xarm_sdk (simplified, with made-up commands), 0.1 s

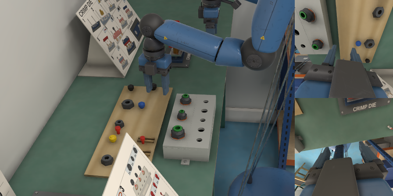R 315 -159 130, 0 0 -100, 0 -100 0, 94. L 464 133 84, 0 0 -100, 98 -20 -1, 47. Base. Camera 181 1307 857, 22 -80 -55, -97 -21 -8
right.set_servo_cartesian([315.1, -158.6, 130.4, 180.0, 0.0, 0.0])
right.set_gripper_position(850)
left.set_servo_cartesian([464.1, 133.0, 84.0, -179.7, 0.0, 78.3])
left.set_gripper_position(427)
base.move(0.0, 0.0, 0.0)

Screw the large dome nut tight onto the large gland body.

right.set_servo_cartesian([314.8, -158.7, 130.2, 180.0, 0.0, 0.0])
left.set_servo_cartesian([521.8, 127.2, 76.4, -180.1, -0.1, 94.9])
base.move(0.0, -0.2, 0.0)
